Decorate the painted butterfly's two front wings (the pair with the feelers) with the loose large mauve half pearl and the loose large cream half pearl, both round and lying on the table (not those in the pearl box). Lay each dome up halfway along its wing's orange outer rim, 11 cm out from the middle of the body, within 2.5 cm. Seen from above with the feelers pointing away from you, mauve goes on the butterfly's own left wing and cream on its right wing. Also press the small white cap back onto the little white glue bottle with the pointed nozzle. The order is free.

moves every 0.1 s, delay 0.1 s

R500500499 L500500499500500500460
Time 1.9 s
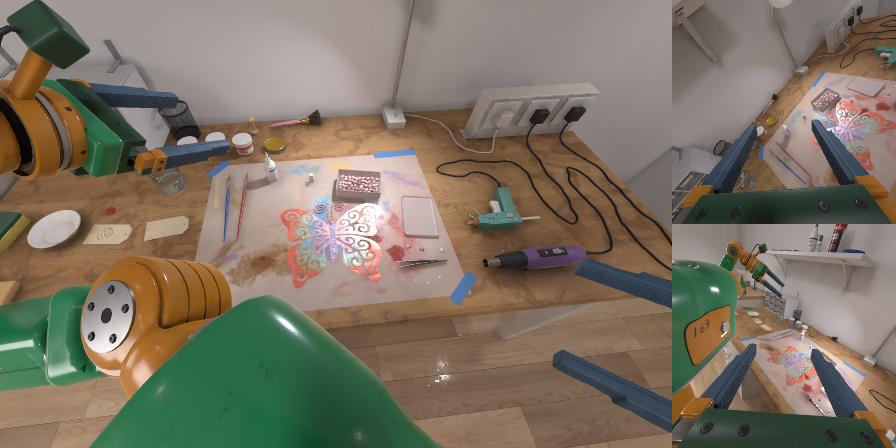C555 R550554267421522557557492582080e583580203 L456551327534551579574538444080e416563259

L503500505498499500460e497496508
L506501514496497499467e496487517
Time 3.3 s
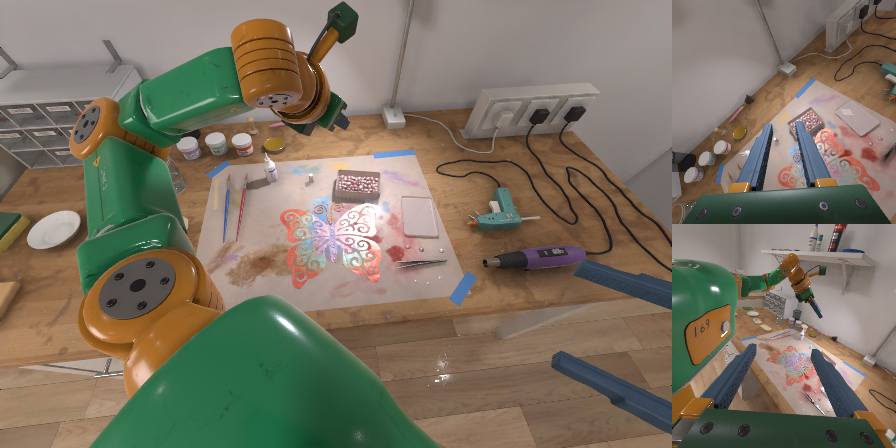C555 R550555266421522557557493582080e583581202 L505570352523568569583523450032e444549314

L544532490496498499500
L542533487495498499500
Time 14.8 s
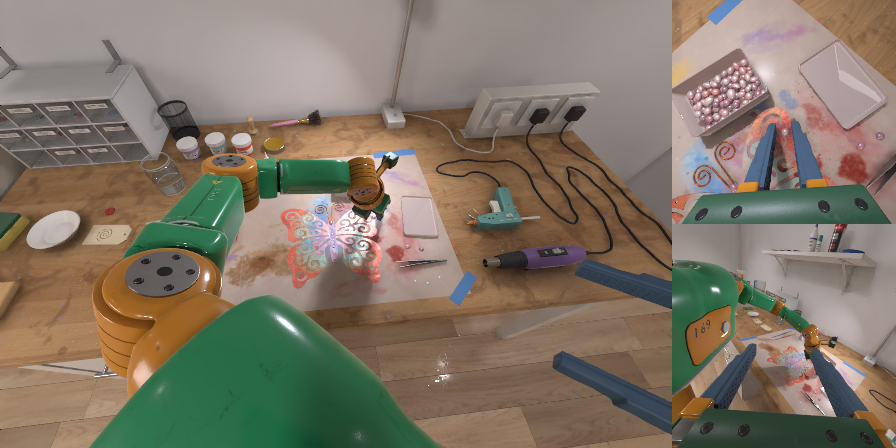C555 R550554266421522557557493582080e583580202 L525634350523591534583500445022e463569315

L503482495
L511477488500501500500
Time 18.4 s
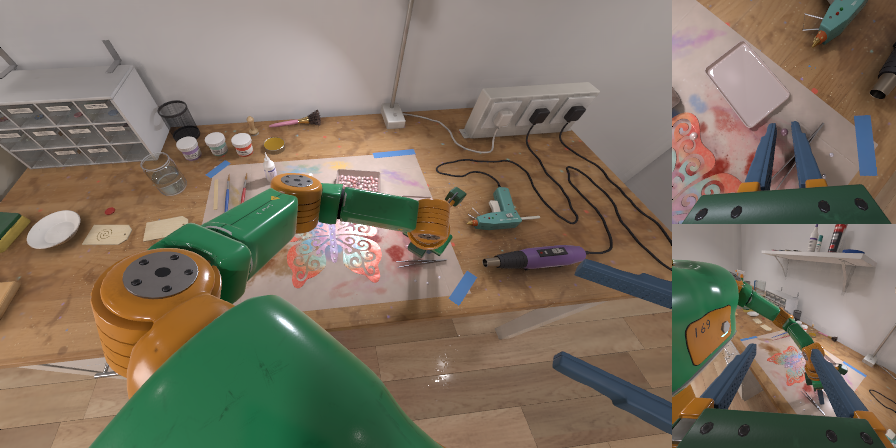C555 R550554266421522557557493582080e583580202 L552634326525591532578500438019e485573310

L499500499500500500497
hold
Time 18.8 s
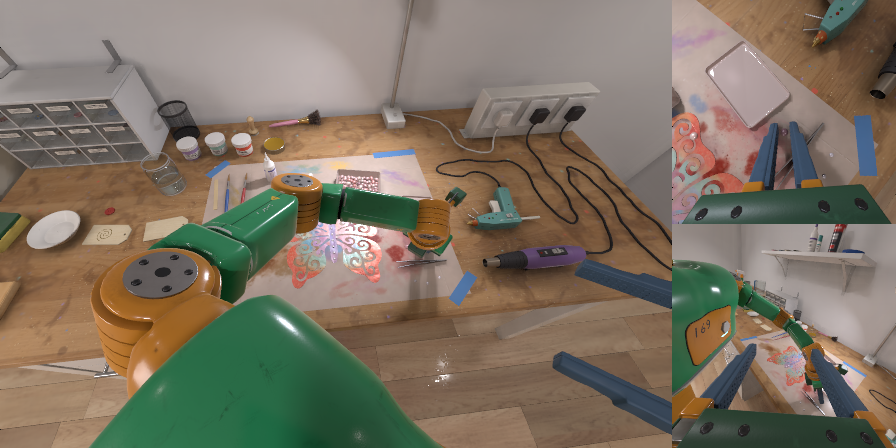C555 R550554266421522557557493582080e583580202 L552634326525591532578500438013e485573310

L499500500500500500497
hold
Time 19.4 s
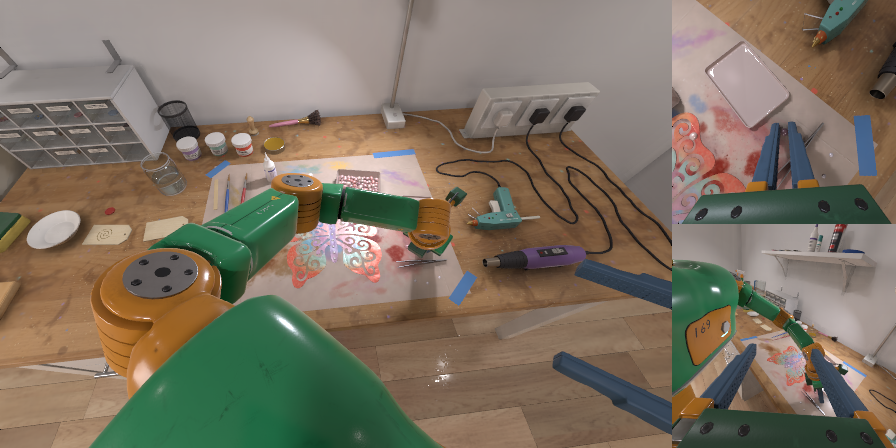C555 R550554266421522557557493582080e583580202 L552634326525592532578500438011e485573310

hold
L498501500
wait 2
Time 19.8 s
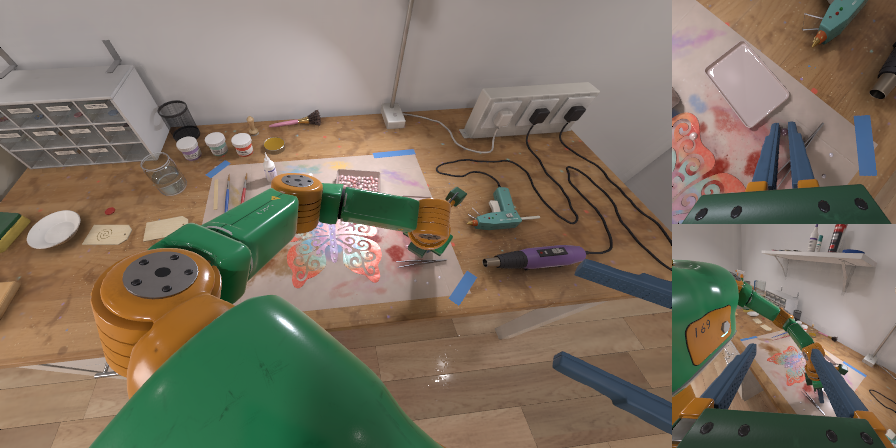C555 R550554266421522557557493582080e583580202 L552634326525591532578500438012e485573310

L494491501500499500500
L488482503500498500500
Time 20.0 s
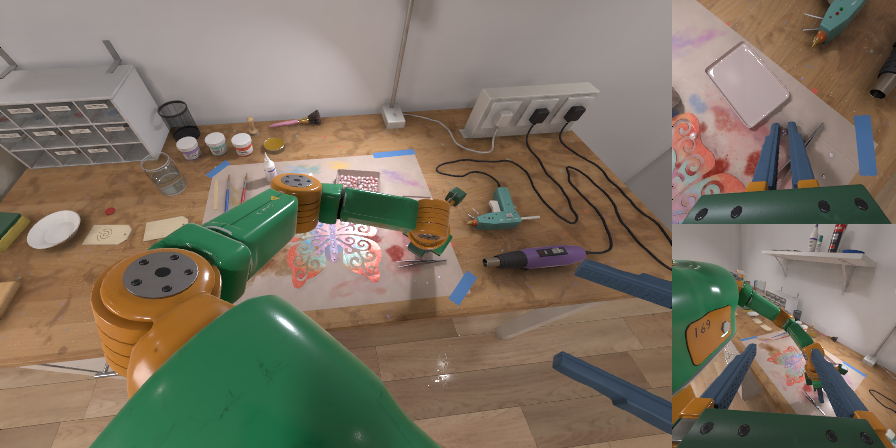C555 R550554266421522557557493582080e583580202 L551634326525592532578500438011e485573311

L473480506500494500500
L457484509500490500500
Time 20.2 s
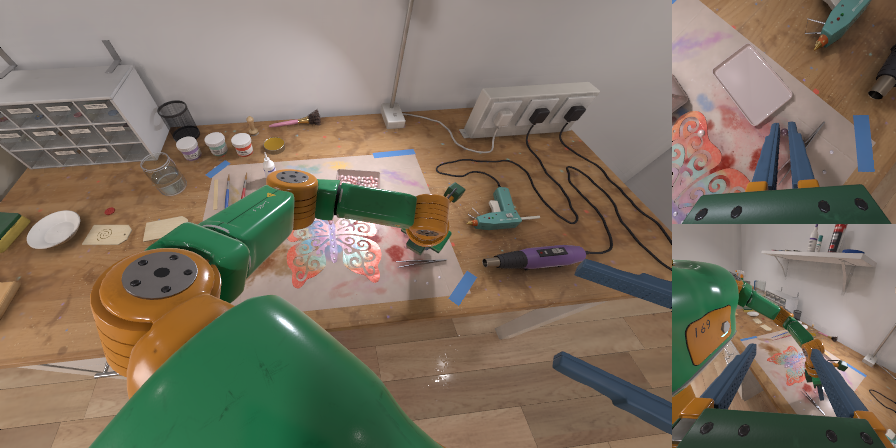C555 R550554266421522557557493582080e583580202 L548630327525591532580500440011e480571313

L447490512500487500500
L443496513500486501500
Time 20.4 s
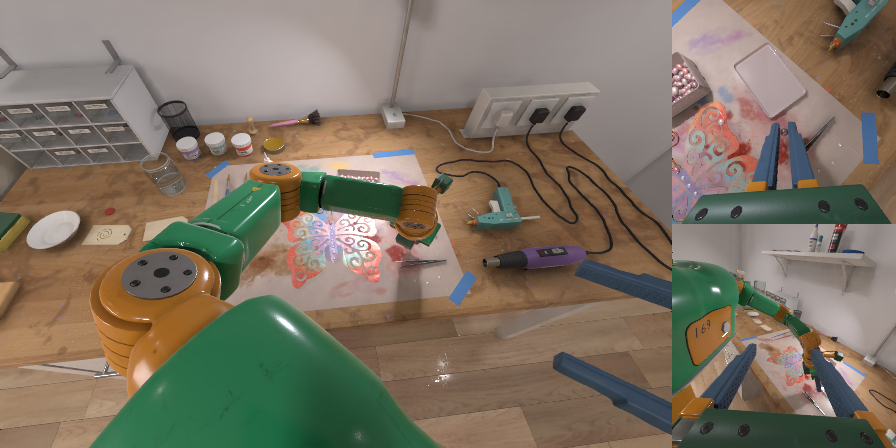C555 R550554266421521557557493582080e583580202 L539627329523591534584499446011e471570315

L443500513500486501500
L442501513500486501500
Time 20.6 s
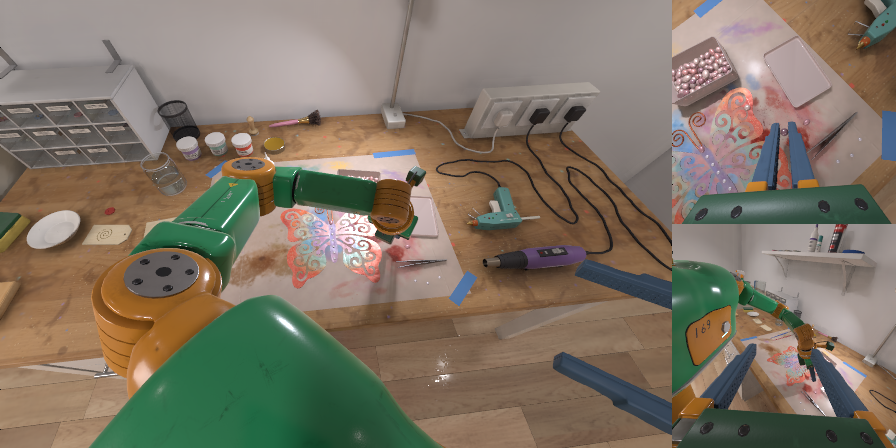C555 R550554266421522557557493582080e583580202 L528626332519591537589499455011e462569315

L442500513500486501500
L442500512499486502500
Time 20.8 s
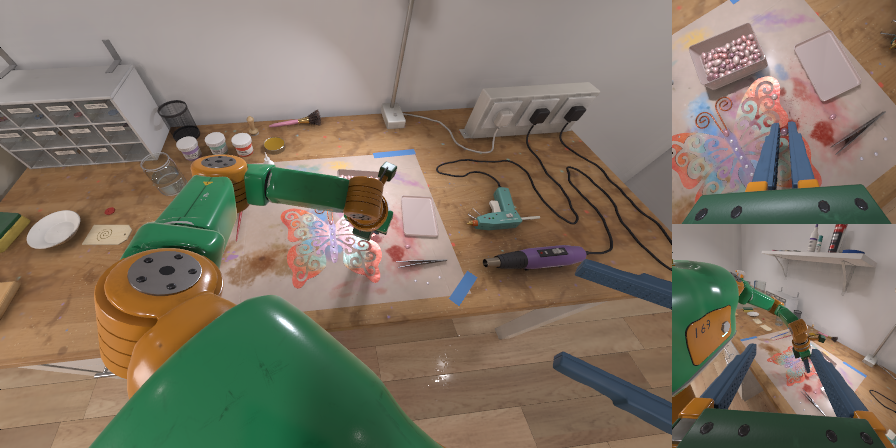C555 R550554266421522557557493582080e583580202 L516626335516591538593499463011e452567314

L442500512499485502500
L442501512500485501500
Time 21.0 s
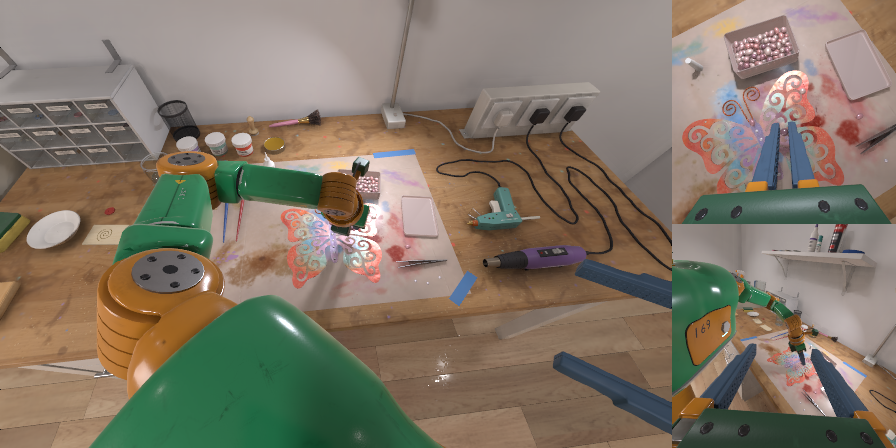C555 R550554266421522557557493582080e583580202 L504626338512591539596499473011e444563312

L443501513500486501500
L444502512500487501500
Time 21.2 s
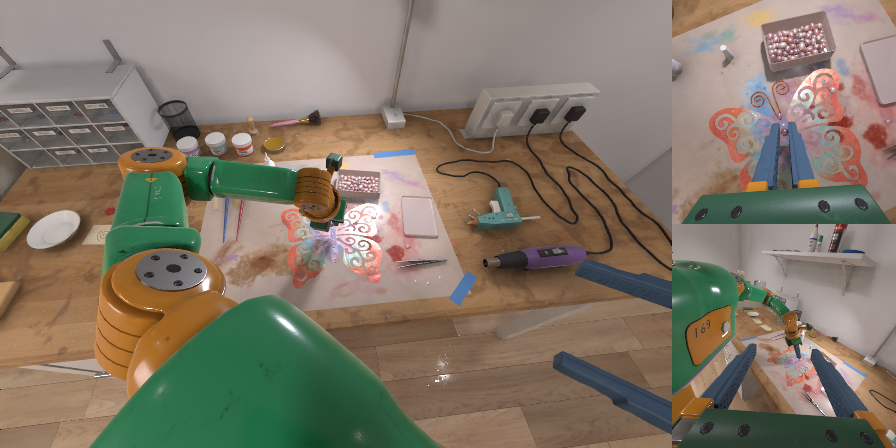C555 R550554266421522557557493582080e583580202 L493626341508591540598499483011e436559308

L449504510500489501500
L458508508500491501500
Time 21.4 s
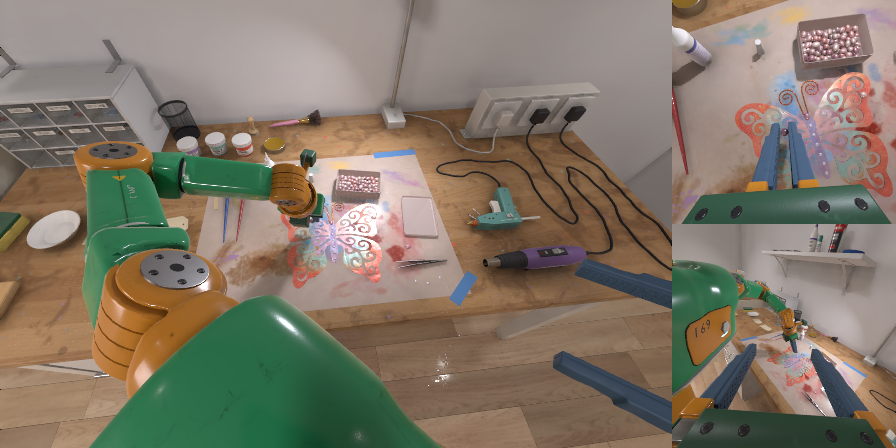C555 R550554266421522557557493582080e583580202 L481627343505591541600499491011e431554305

L471512506
L484514503
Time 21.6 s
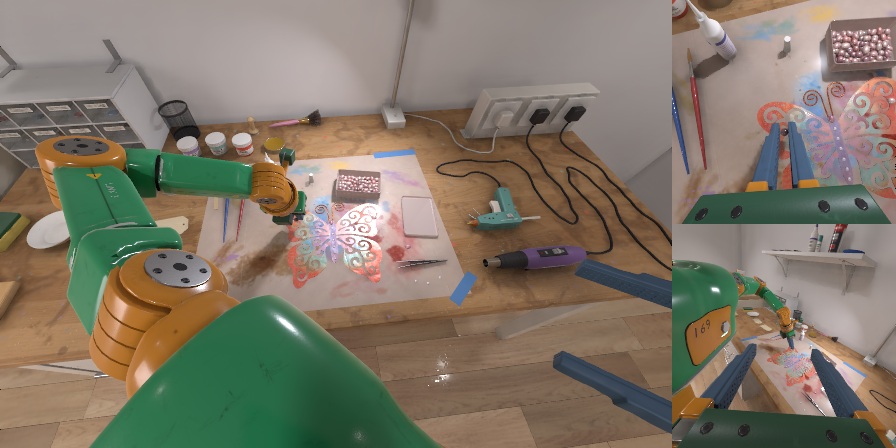C555 R550554266421522557557493582080e583580202 L473630346502591541600499497011e429552303

L493509501
hold
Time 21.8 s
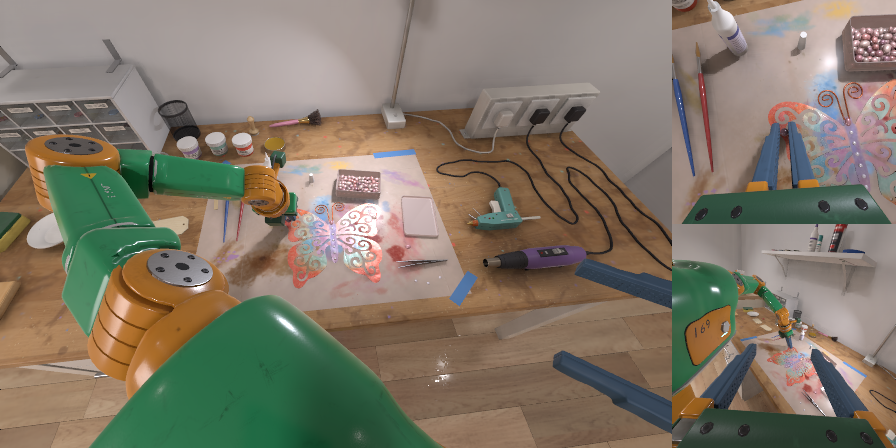C555 R550554266421522557557493582080e583580202 L471632346502591541600499497011e429552303

hold
hold
hold
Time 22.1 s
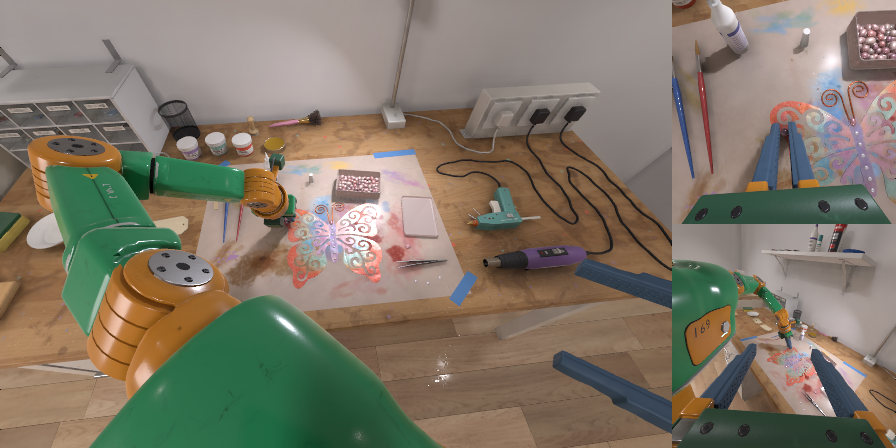C555 R550554266421522557557493582080e583580202 L471632346501591541600500497011e429552303

L501499499
hold
hold
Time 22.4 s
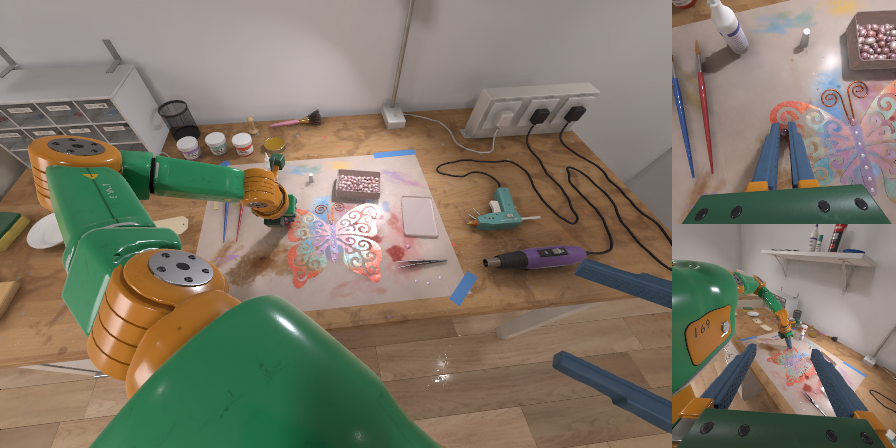C555 R550554266421522557557493582080e583580202 L471632346501591541600500497011e429552303

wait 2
L499501501500500501500
L498503502
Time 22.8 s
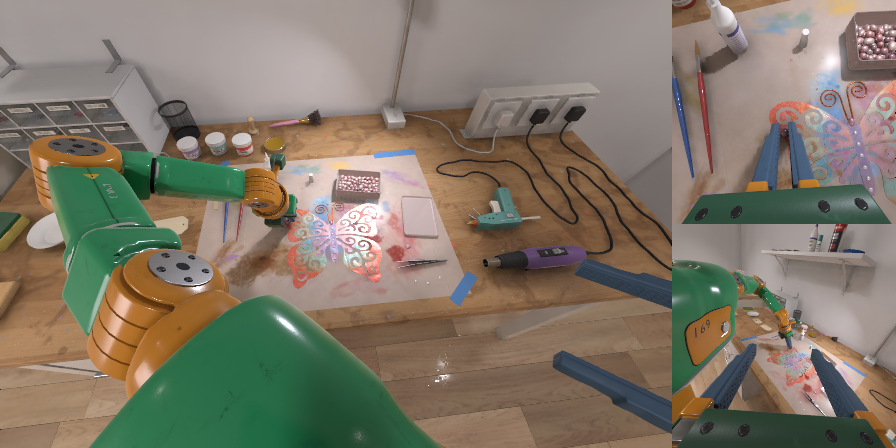C555 R550554266421522557557493582080e583580202 L471632346501591541600500497011e429552303

L499504502
L499504500
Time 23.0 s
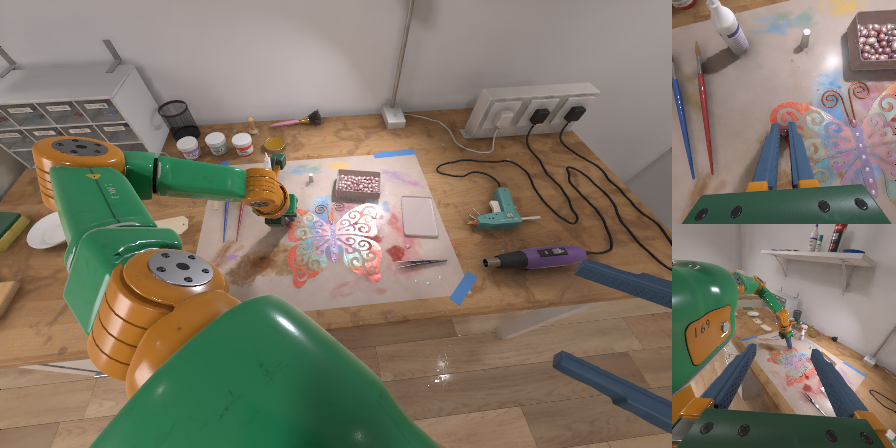C555 R550554266421522557557493582080e583580202 L471633347501591541600501497011e430553303

L499503499
L500502499
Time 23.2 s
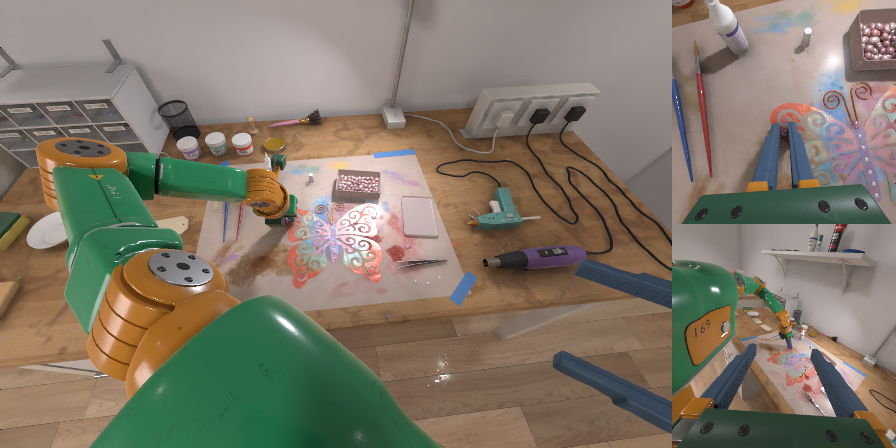C555 R550554266421522557557493582080e583580202 L470634347500591541600501497011e430553303

L500502499
L500503499
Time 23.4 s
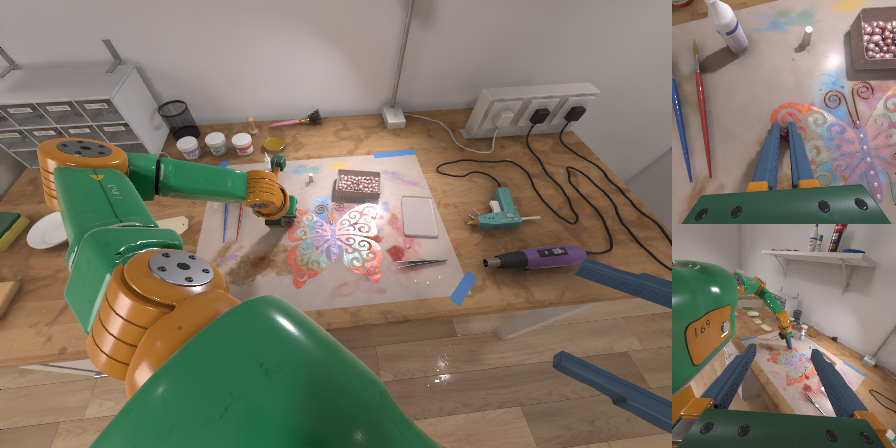C555 R550554266421522557557493582080e583580202 L471634347501591541600501497011e430554304

L500500499
hold
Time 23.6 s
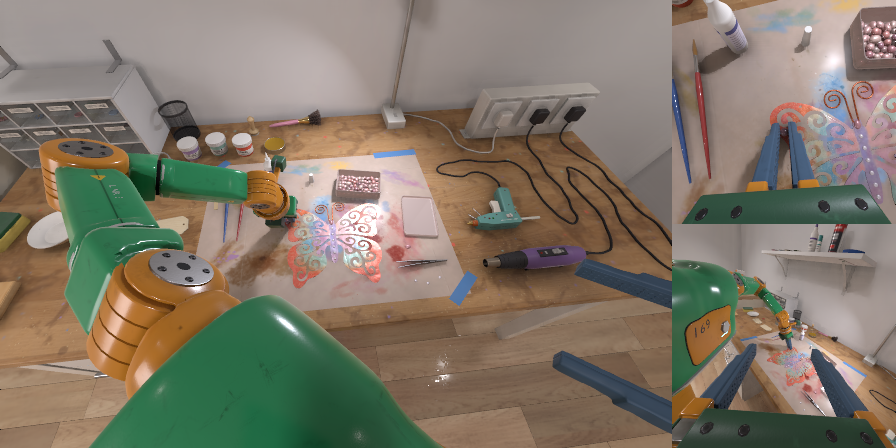C555 R550554266421522557557492582080e583580203 L471634347501591541600501497011e430554304

hold
hold
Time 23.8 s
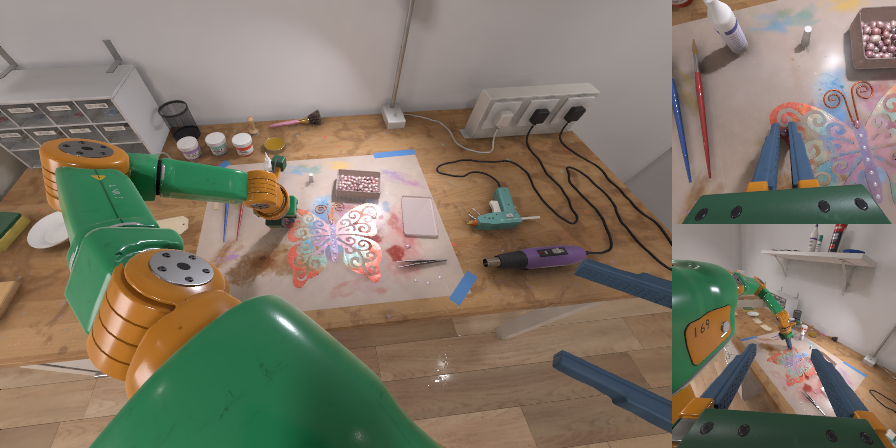C555 R550554266421522557557493582080e583580202 L471634347501591541600501497011e430554304

hold
hold
L499500499500500500511
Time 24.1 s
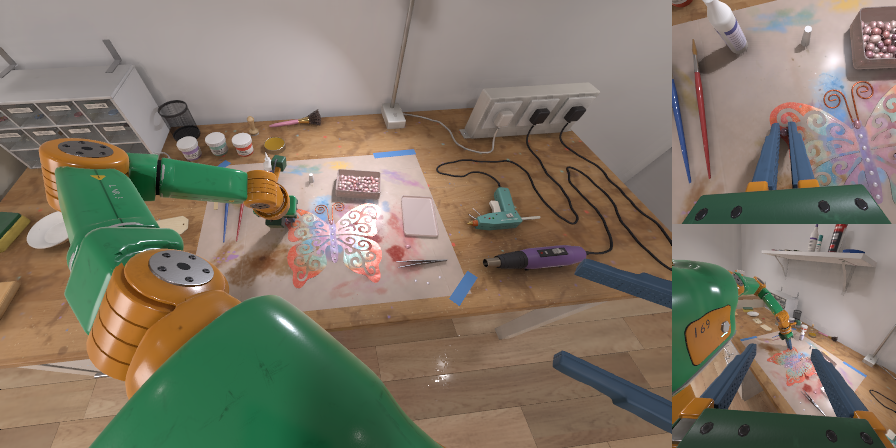C555 R550554266421522557557493582080e583580202 L471634347501591541600501497011e430554304

hold
hold
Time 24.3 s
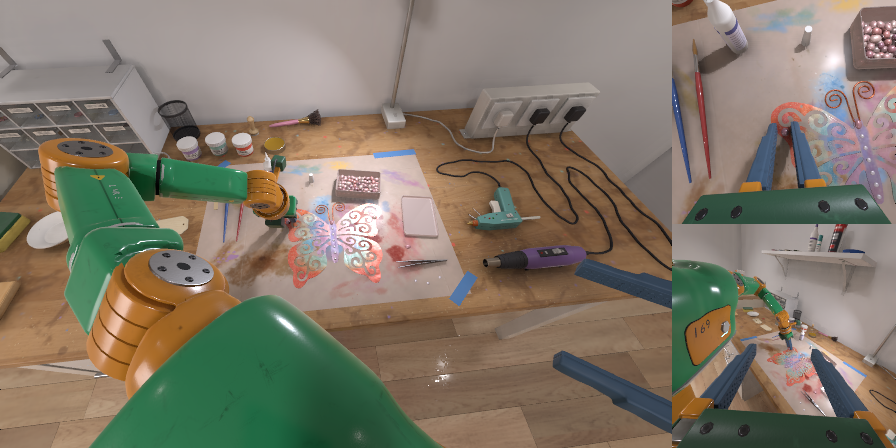C555 R550554266421522557557493582080e583580202 L470634347501591541600500497022e430553303

hold
hold
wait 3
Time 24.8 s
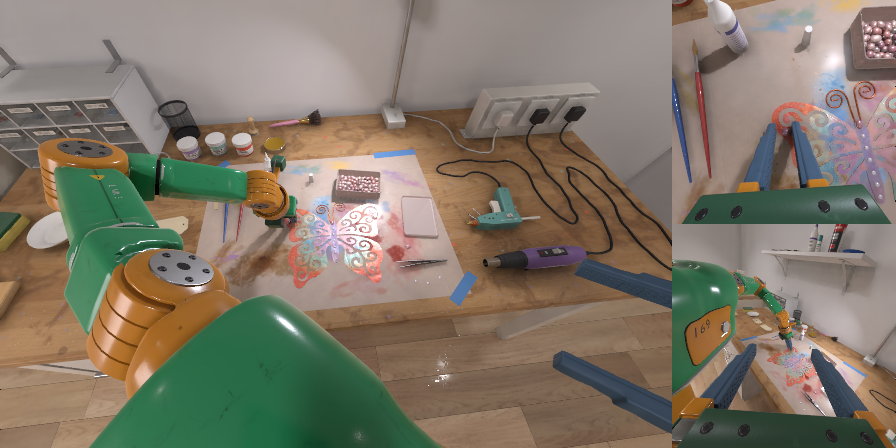C555 R550554266421522557557493582080e583580202 L470634347501591541600501497022e430553303

hold
hold
L500492500500500500504
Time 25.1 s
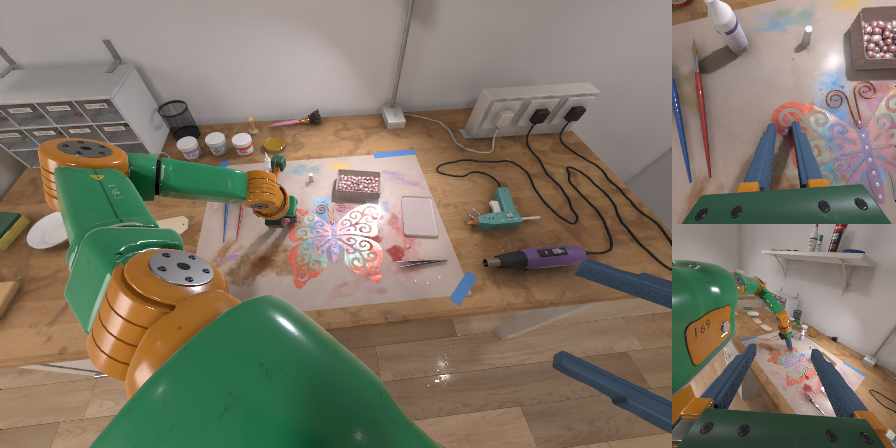C555 R550554266421522557557493582080e583580202 L470634347501591541600501497023e430553303

L501483503500501500500
L506475513501503500500
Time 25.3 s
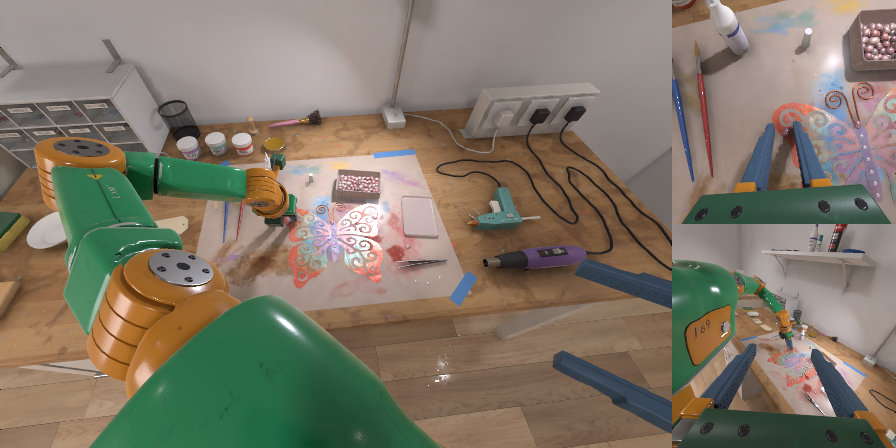C555 R550554266421522557557493582080e583580202 L471631347501591541600500497026e429552303

L510474524501504500500
L514481535502505500500
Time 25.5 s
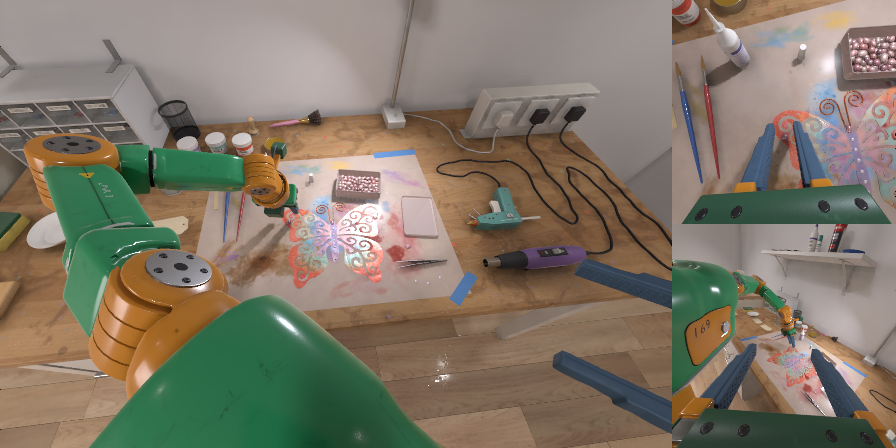C555 R550554266421522557557492582080e583580203 L473625352502591541600500494026e430552304

L516489543502505500500
L518495545502505500500
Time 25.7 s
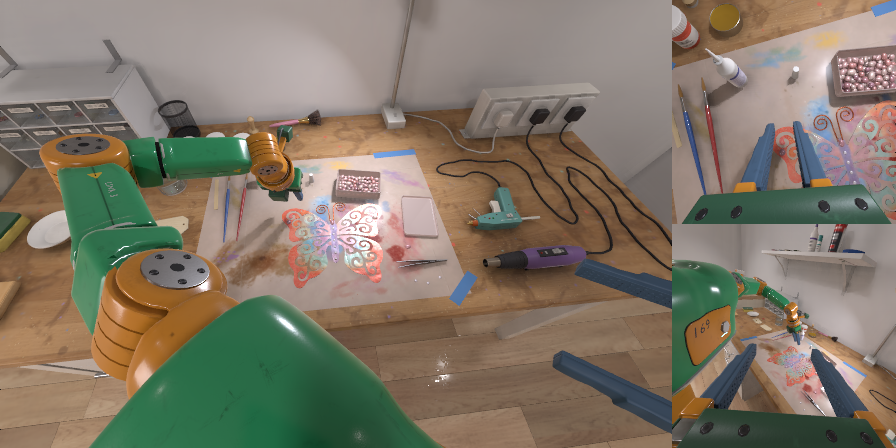C555 R550554266421522557557493582080e583580202 L477623363504591541599500489026e434555307

L517498543503505500500
L515500538503505499500
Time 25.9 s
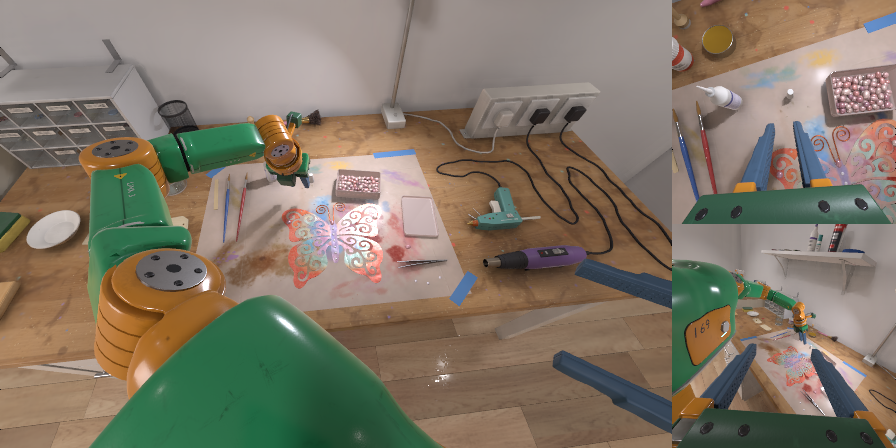C555 R550554266421522557557493582080e583580202 L481623371506591541599500486026e439559310

L513502532503504500500
L509504523503502500500
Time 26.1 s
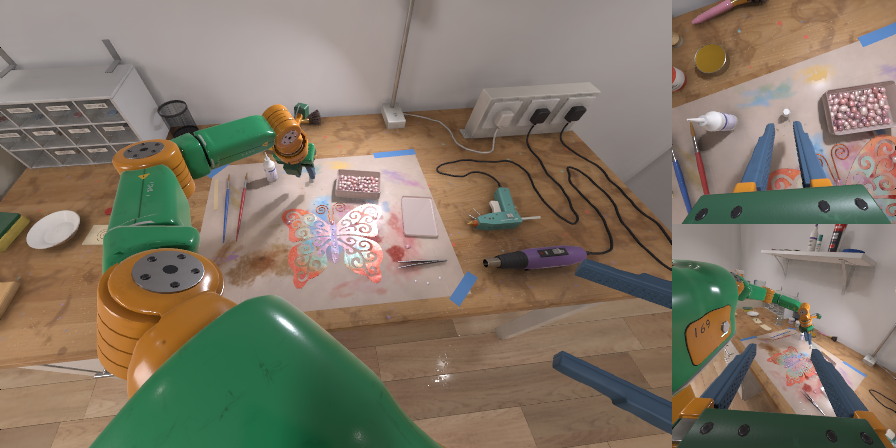C555 R550554266421522557557493582080e583580202 L483624377507591541599500483026e445561312

L505506515
L502505507
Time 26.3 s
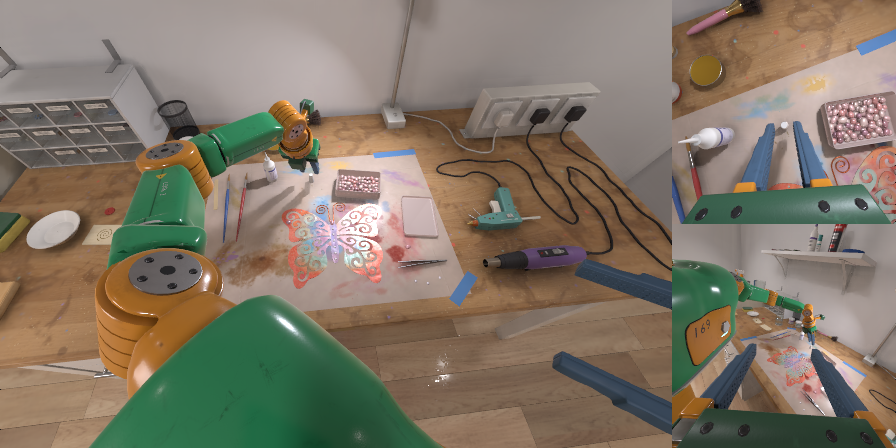C555 R550554266421522557557493582080e583580202 L484625380508591542599500483026e449563314

hold
hold
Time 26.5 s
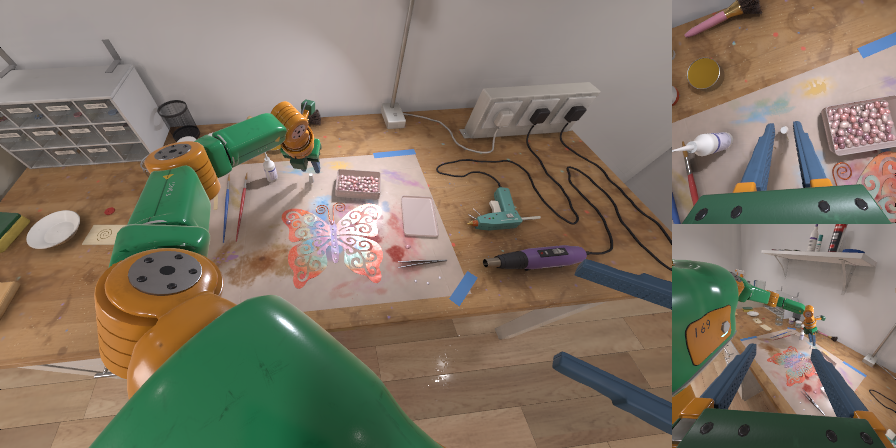C555 R550554266421522557557493582080e583580202 L484626380508590542599500483026e449563314

hold
L499507499501500500500
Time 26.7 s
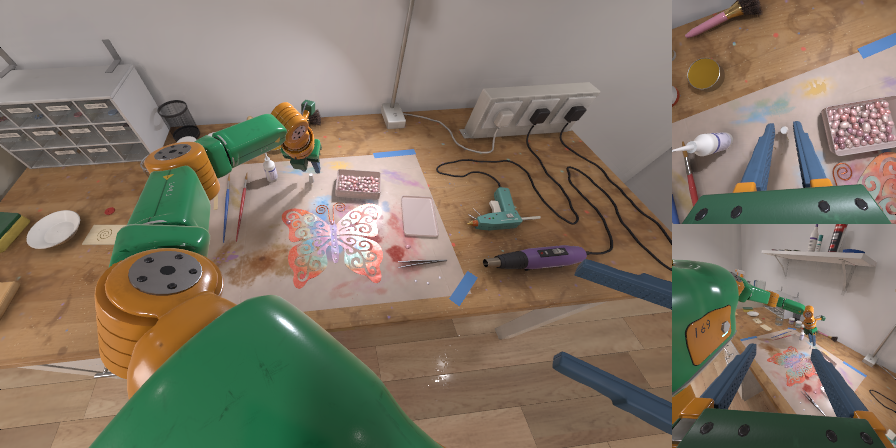C555 R550554266421522557557493582080e583580202 L484625380508590543599500483026e449563314

L499514498
L499516498501500500500
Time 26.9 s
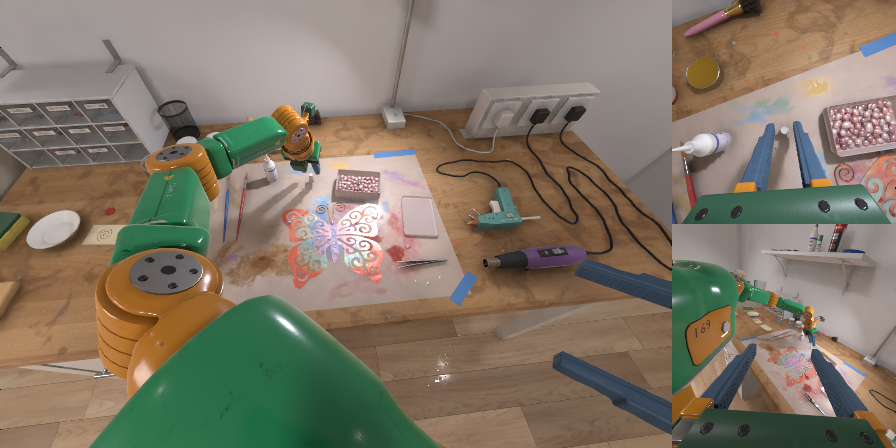C555 R550554266421522557557493582080e583580202 L484628380507590543599500483026e449564314

L499514498
L499509498
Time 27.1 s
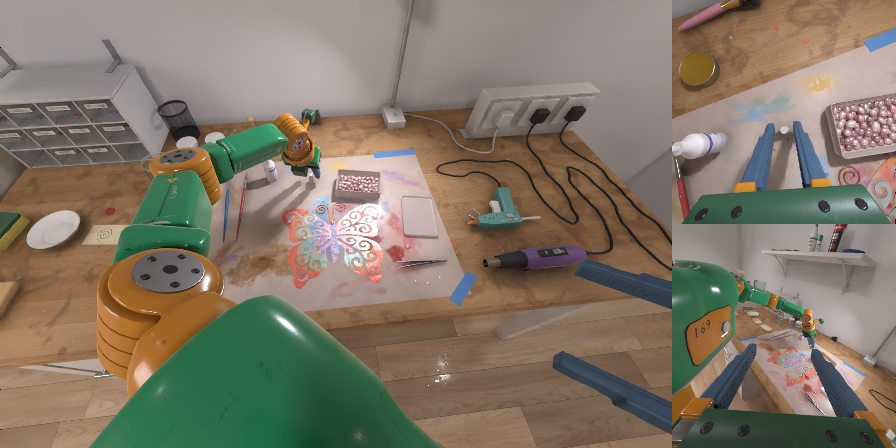C555 R550554266421522557557493582080e583580202 L484632380507590543599500483026e450566313

L500503499
hold
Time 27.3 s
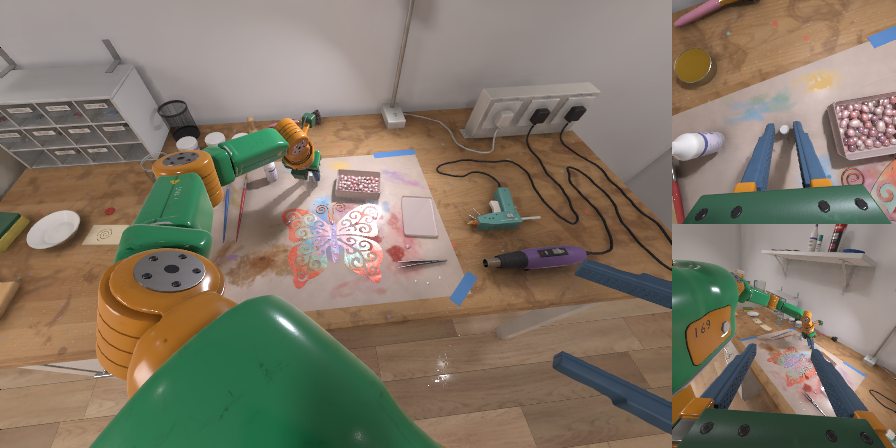C555 R550554266421522557557493582080e583580202 L484633380507590544599500483026e450566313

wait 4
L500499498
hold
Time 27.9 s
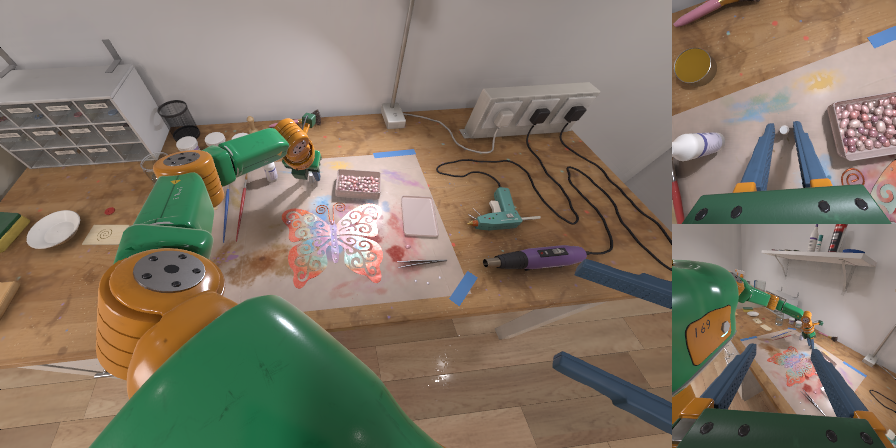C555 R550554266421522557557493582080e583580202 L484633380507590544599500483026e450566313

hold
hold
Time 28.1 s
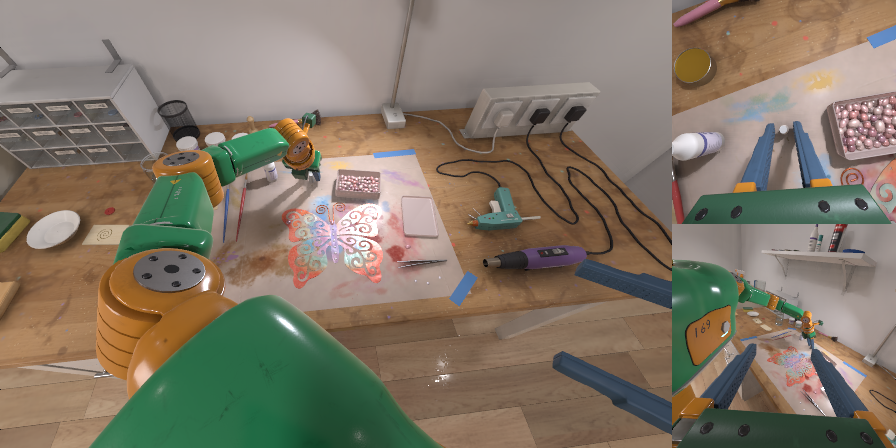C555 R550554266421522557557493582080e583580202 L484633380507590544599500483026e450566313

L500499499500500500474
hold
hold
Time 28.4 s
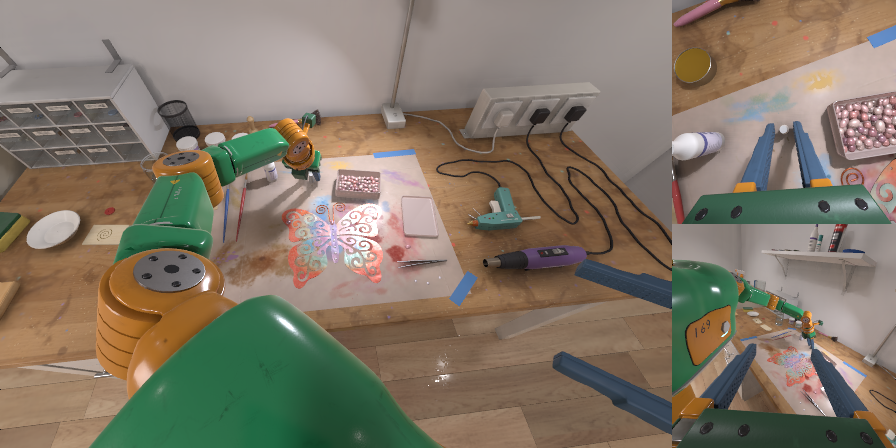C555 R550554266421522557557493582080e583580202 L484632380507590544599500483013e450566313

hold
hold
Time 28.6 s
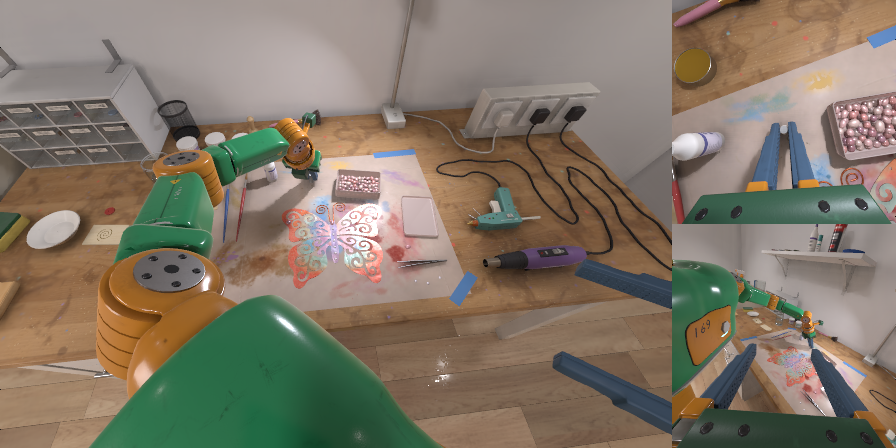C555 R550554266421522557557493582080e583580202 L484632380507590543599500483011e450566313

hold
L499488499
L497475498501499500500
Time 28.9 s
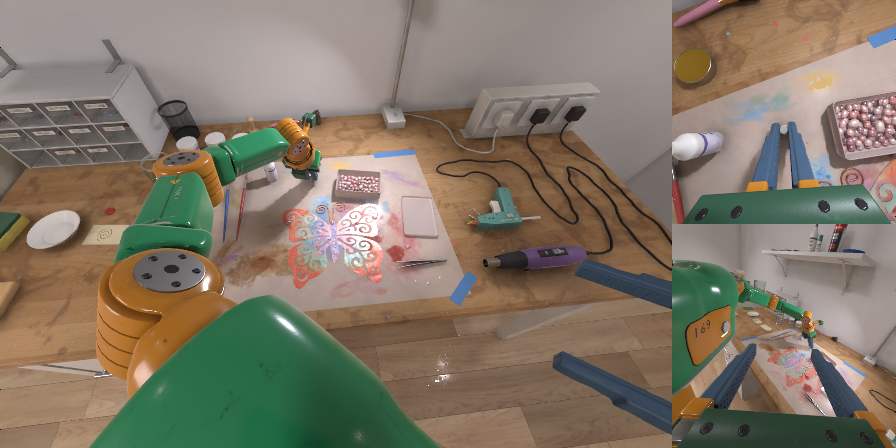C555 R550554266421522557557493582080e583580202 L484631380507590544599500483011e450565313

L492461497
L485453495500498500500
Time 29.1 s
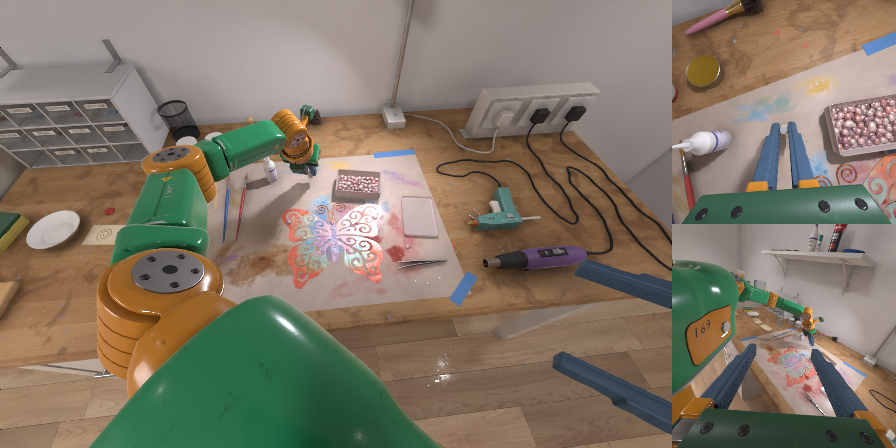C555 R550554266421522557557493582080e583580202 L483623380507589545599500484011e446562313

L473455492499498500500
L463463490499498500500
